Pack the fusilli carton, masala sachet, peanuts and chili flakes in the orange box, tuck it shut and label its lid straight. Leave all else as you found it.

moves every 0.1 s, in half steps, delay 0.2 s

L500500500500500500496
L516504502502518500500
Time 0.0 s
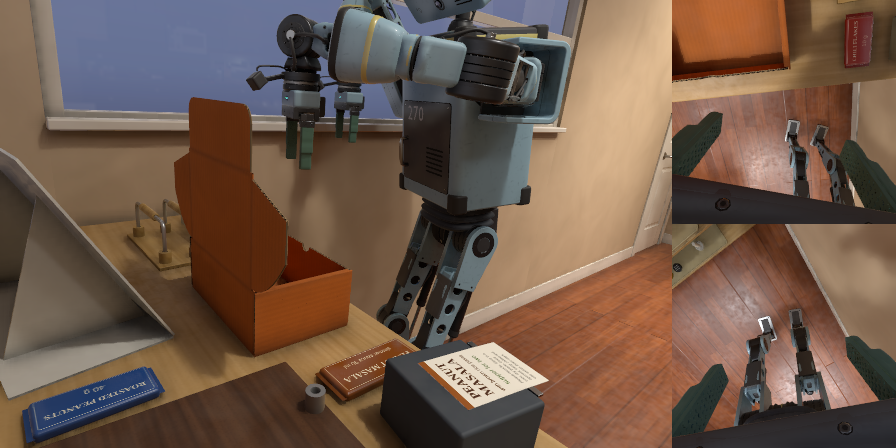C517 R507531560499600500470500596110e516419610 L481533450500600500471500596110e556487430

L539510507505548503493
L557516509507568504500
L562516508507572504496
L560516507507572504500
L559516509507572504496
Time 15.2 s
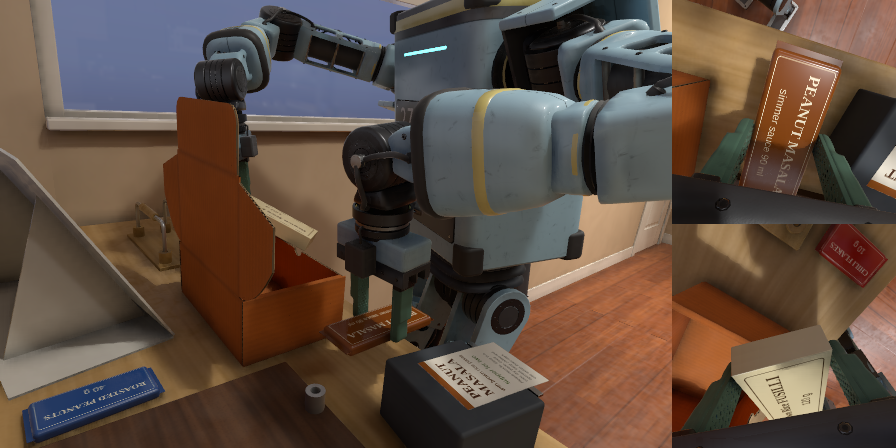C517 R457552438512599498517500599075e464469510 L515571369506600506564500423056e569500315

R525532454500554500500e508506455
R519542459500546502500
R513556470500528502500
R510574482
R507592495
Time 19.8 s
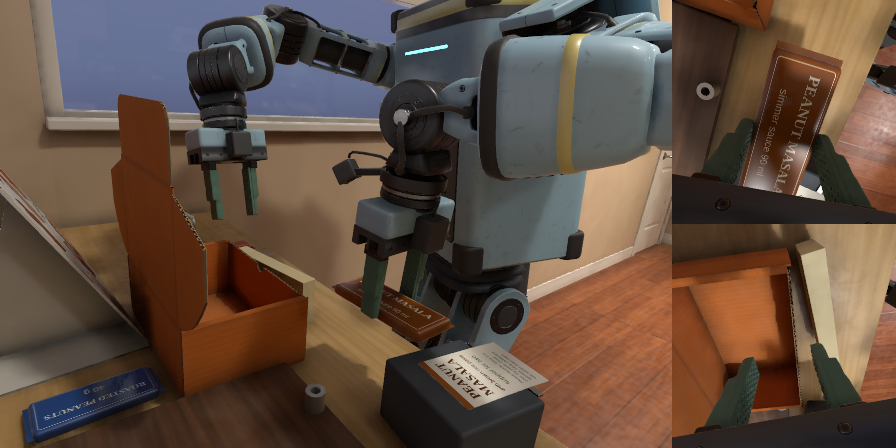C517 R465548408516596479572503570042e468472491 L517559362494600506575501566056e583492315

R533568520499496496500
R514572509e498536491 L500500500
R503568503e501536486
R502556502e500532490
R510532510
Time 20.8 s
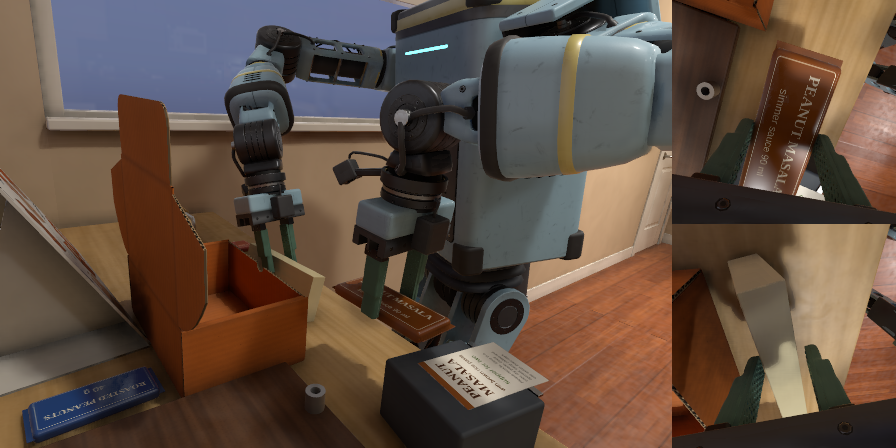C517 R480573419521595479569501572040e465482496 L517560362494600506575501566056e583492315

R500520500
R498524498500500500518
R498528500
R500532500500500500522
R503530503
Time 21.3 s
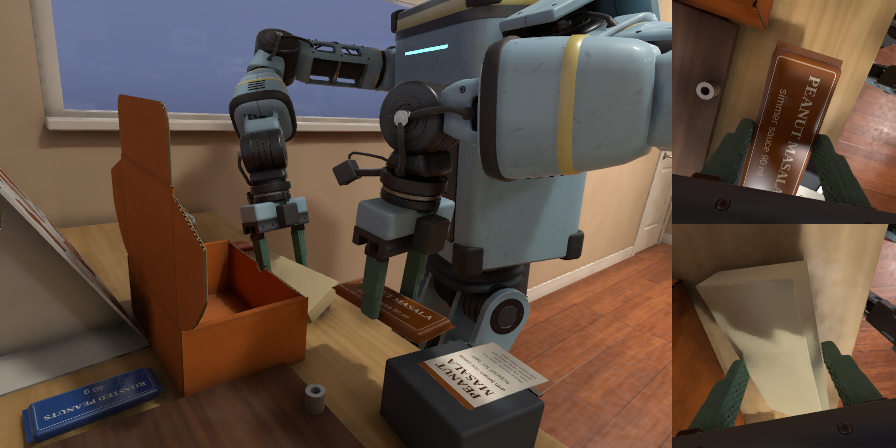C517 R481578421521595479569501572072e465484497 L517560362494600506575501566056e583492315

R508536510502500498516e502518492
R515536518e501514494
R512518511
R507502508
hold
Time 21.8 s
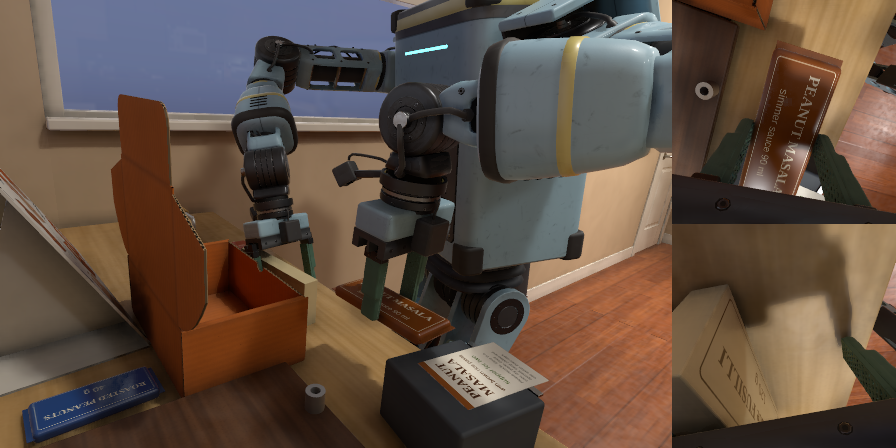C517 R482585422521595478569501572102e465488496 L517560362494600506575500566056e583492315

hold
hold
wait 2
R502498500
R504496501
hold
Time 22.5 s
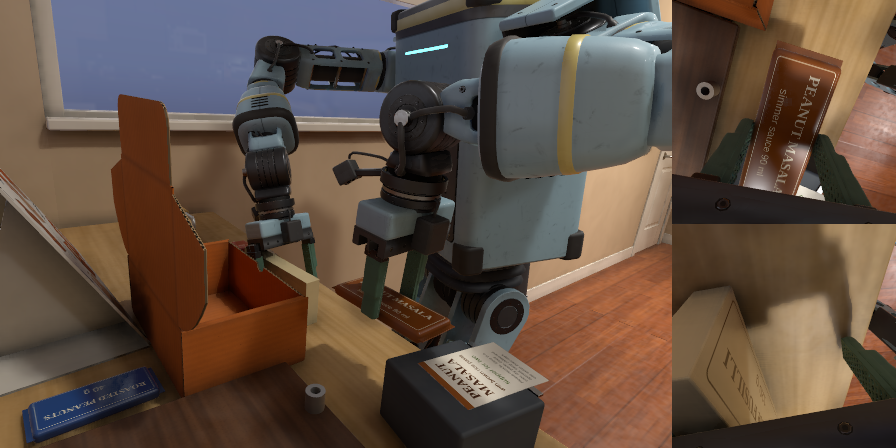C517 R483585423522595479569501572102e465487496 L517560362494600506575501566056e583492315

hold
hold
R492492490500508500481
R484486480500516500460
R479482477500512500462
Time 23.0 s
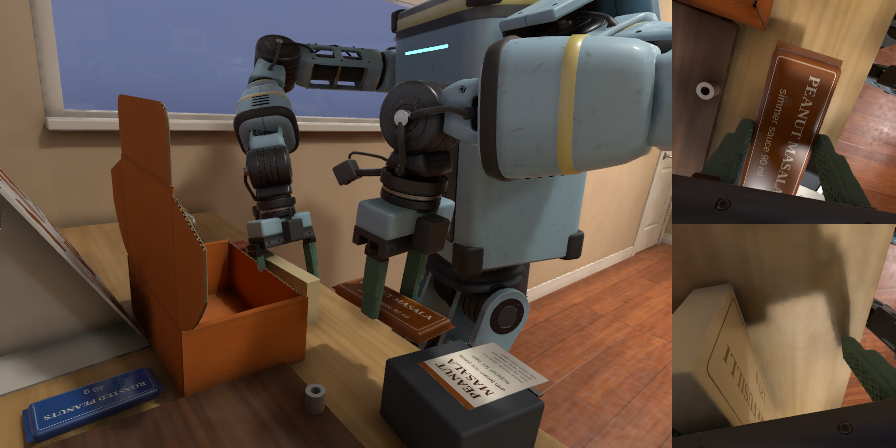C517 R483584423521595479570501572102e465487496 L517560362494600506575501566056e583492315

R476484478500504500460
R478488481500500500465
R483492484500500500466
R488496491
R495498495
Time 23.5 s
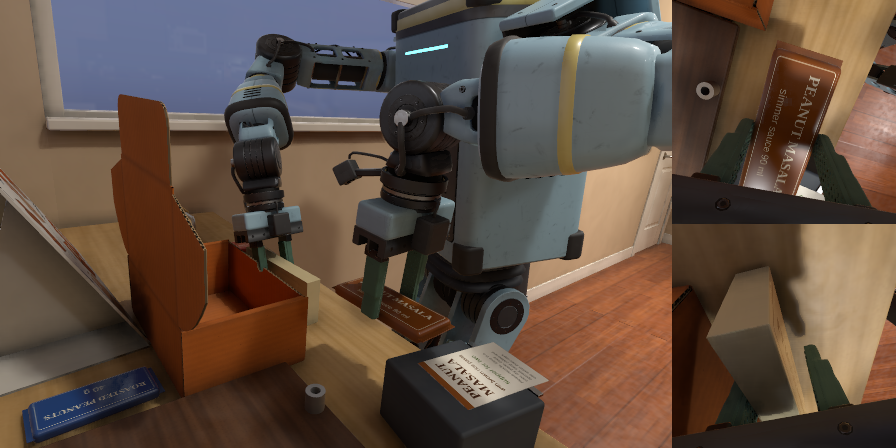C517 R478580417520595477574501567031e466487494 L517560362494600506575501566056e583492315

hold
R500500500498500502493
R502498502489500512500
R505494505480500524500e502442498
R507494506478500524500
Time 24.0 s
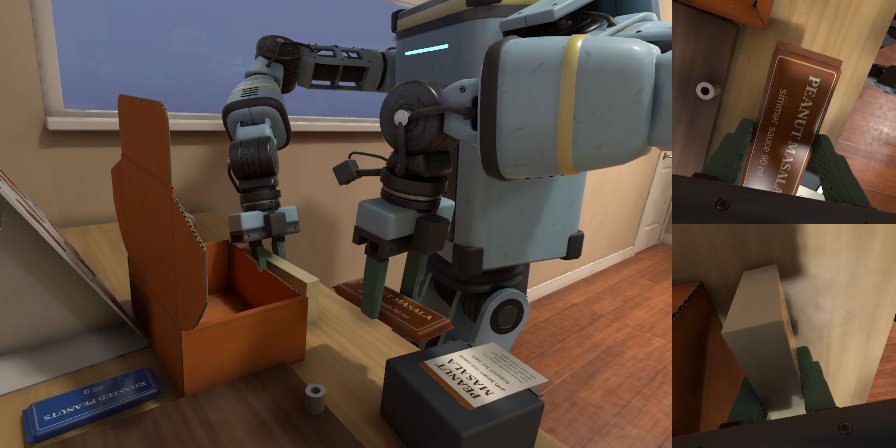C517 R477580416518595476574503567025e466487494 L517560362494600506575501566056e583492315

R507496504484500517500
R514500503487498511500e498496510
R511500507487498511500e474572570
R502500509483500519500e469618602
R496498509478502524500e487638604
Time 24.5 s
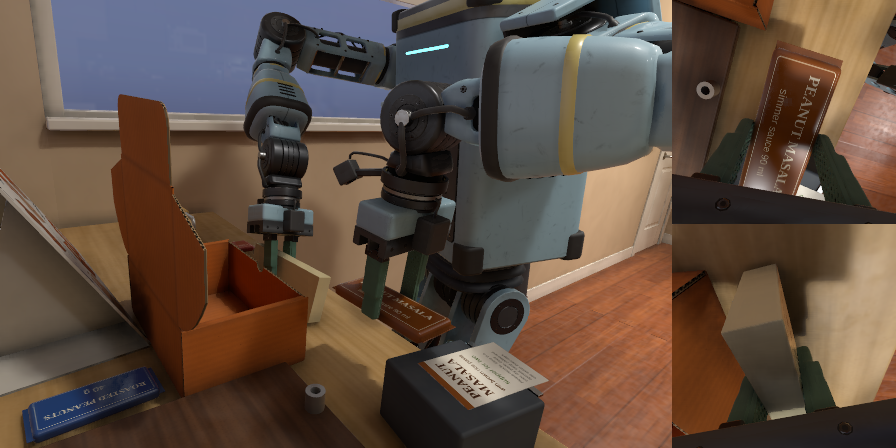C517 R479579417502592461571526566025e467477493 L517560361494600506575501566056e583492315

R501498506475502527500e507640596
R505500507475502529510e524630583
R507500508486502517505e524586550
R505498507503500497524e511532517
R507502506517500481500e503510497
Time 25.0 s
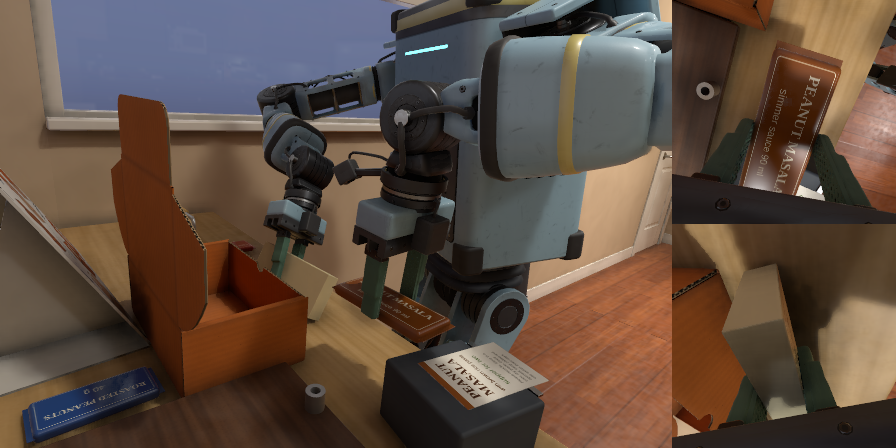C517 R480579419483581444563553557031e465511518 L517560362494600506575501566056e583492315

R510506508525500473536e501504486
R514508509527500469500
R512512509527500469528
R512518509525500471500
R512522509525500471517
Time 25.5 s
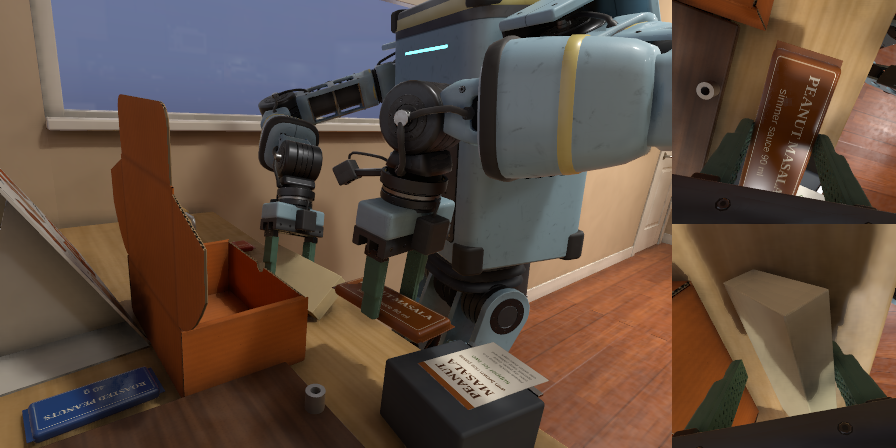C517 R483580421500592460572528564079e466515518 L517560362494600506575501566056e583492315

R510518510520500476500
R507512506512500484500
R503508503506498493500
hold
R500500500502500500500
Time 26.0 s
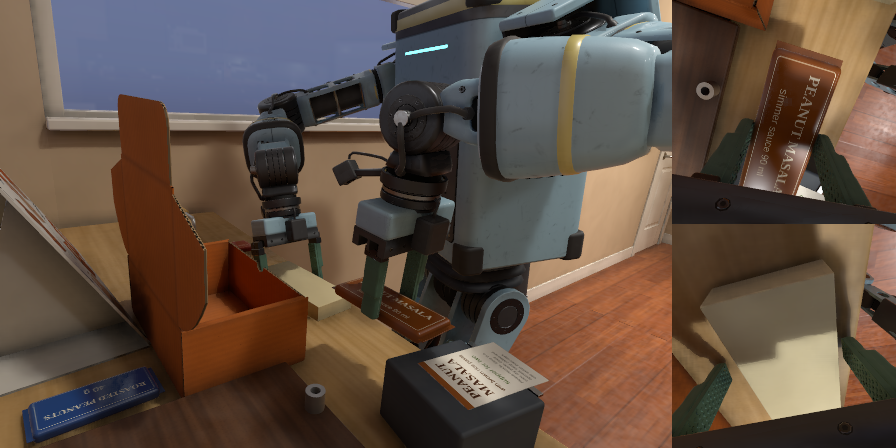C517 R485584423520595476575501567103e467515512 L517560362494600506575501566056e583492315

hold
R500500500500500500487
R503500503
R511500505500498500500
R511500505
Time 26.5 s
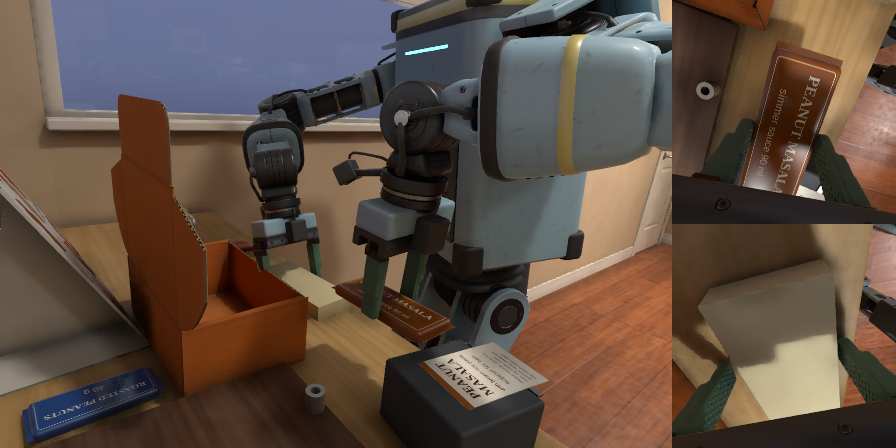C517 R485585423520595477574500567090e467515511 L517560362494600506575501566056e583492315

hold
hold
R500500500500500500475
hold
hold
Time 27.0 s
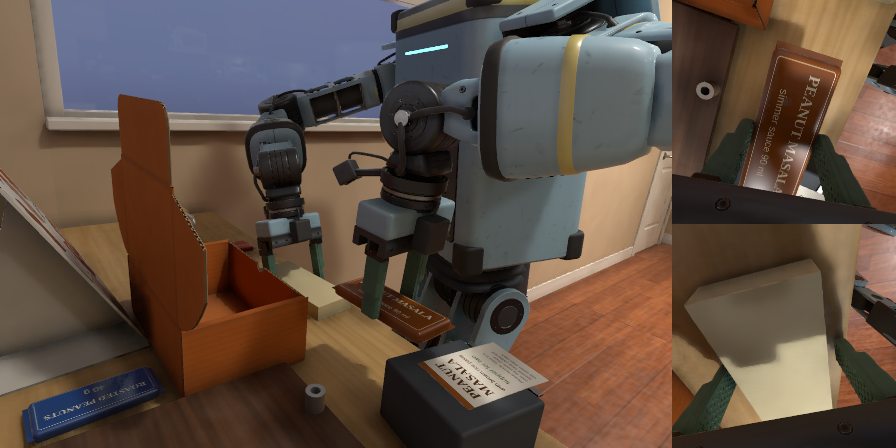C517 R487585424520595477574500568090e467516511 L517560362494600506575501566056e583492315

hold
hold
R498474498
R495440495e488462499
R491416494e484450500
R493414494e487452501
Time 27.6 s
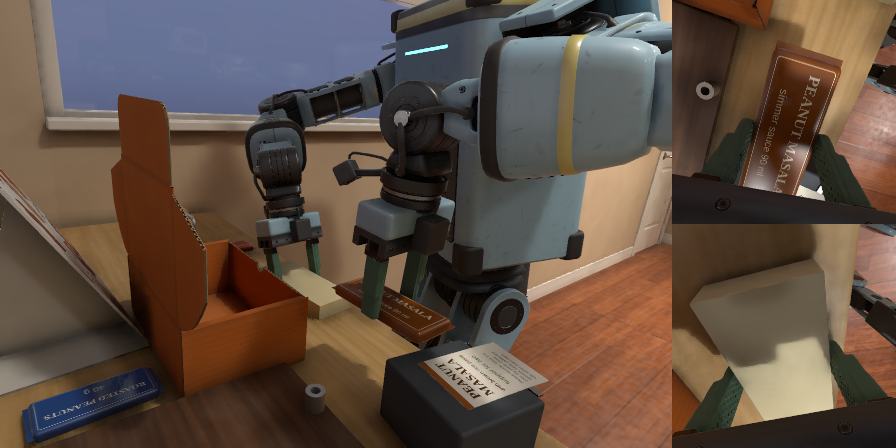C517 R487583424520595478574500568073e467515511 L517560362494600506575500566056e583492315

R493416494e490456500
R490416490e491456496
R482432480e495464487
R469446466500502500500e498472473
R452464448500506500500e503482458
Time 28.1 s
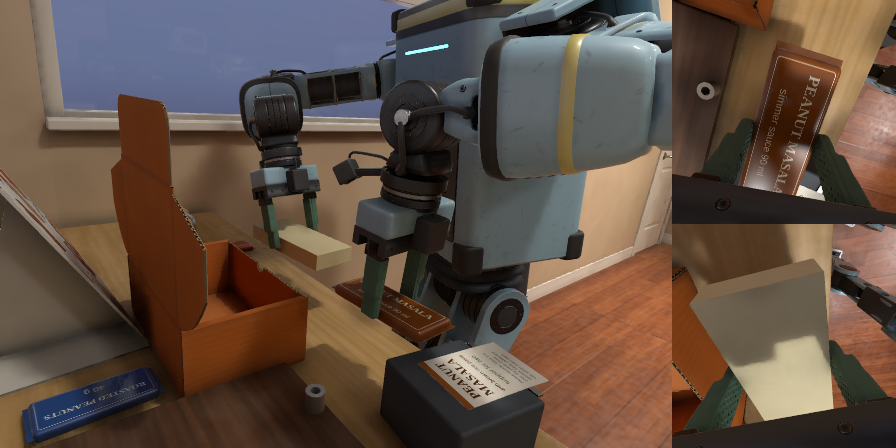C517 R485560422520595478574501568073e463502511 L517560362494600506575501566056e583492315

R439482435500506500500e509492441
R431490425498506500500e516494430
R431492425498508500500
R434494428500508502500
R439494433500508502500
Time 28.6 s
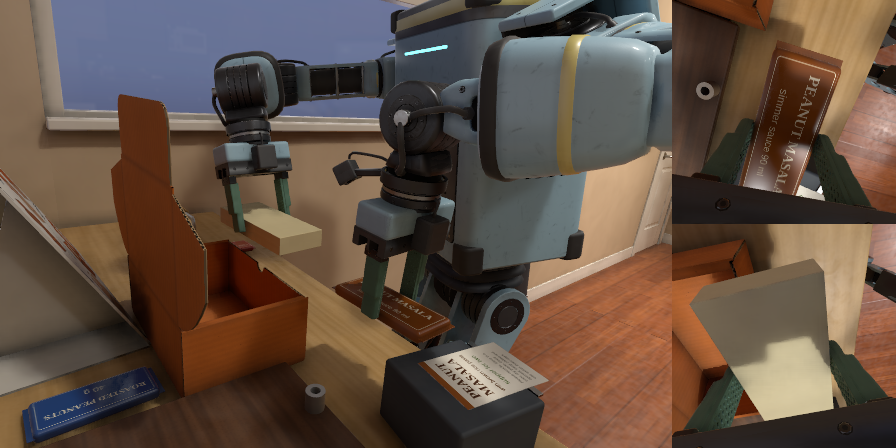C517 R473552410520595477576500565073e465497498 L517560362494600506575501566056e583492315

R451494446
R471498473
hold
R498500502
hold
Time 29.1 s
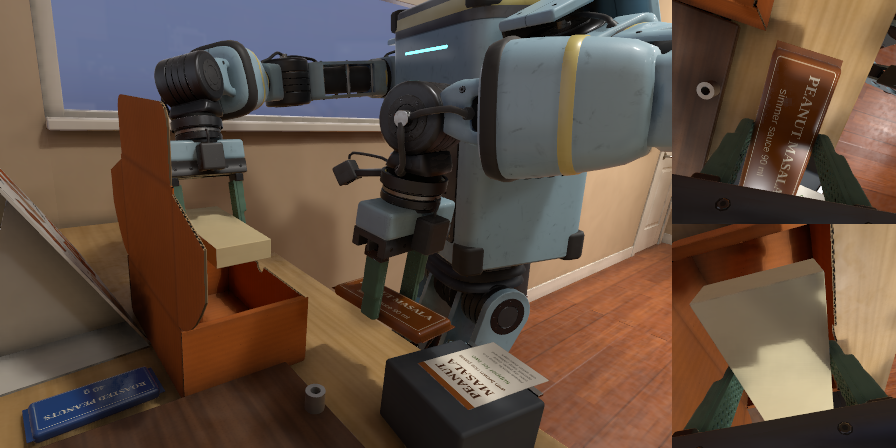C517 R458550392519595476579500561073e473496479 L517560361494600506575501566056e583492315

hold
hold
R498502500
hold
hold
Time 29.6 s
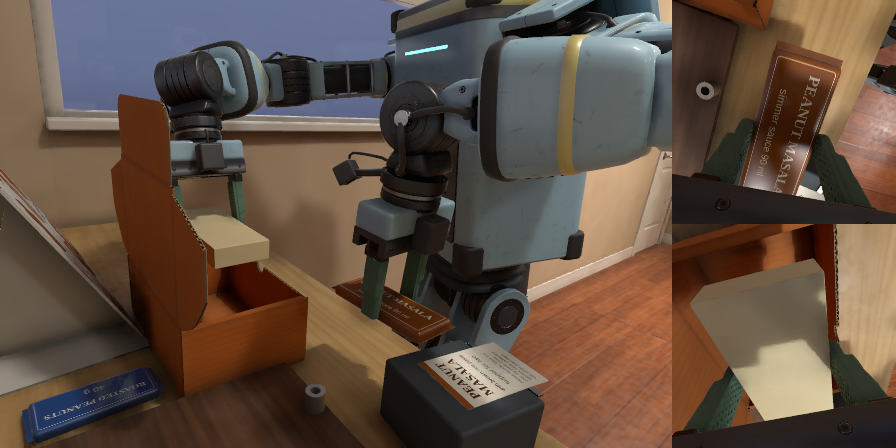C517 R458550392518595475579501561073e473496479 L517560361494600506575501566056e583492315

hold
R502530498
R505560497
R507570497
R504562499
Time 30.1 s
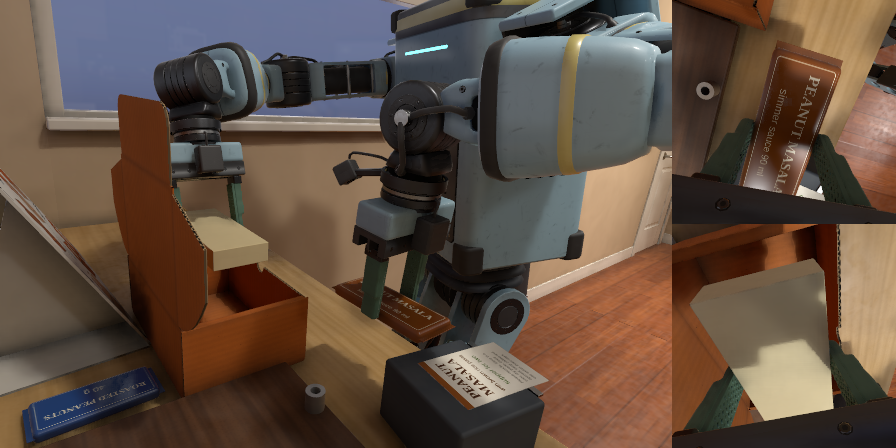C517 R457552392518595475579501561073e473498479 L517560362494600506575501566056e583492315

R502558502e512524492
R502556502e512522490
R500552500e515524489
R502552502e512526492
R508530510e495516513
